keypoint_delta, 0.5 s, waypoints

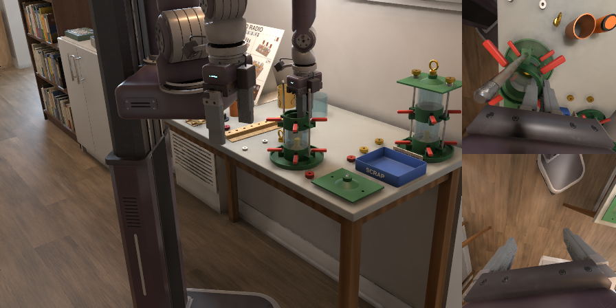R -19 355 886, 0 100 0, 50 -1 87, 94. L 182 552 1439, 0 100 0, 80 0 59, 12. Base. Camera 686, -2 42 91, 100 6 0

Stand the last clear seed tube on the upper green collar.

R500500500 L500485500514500510487500490 B500500500
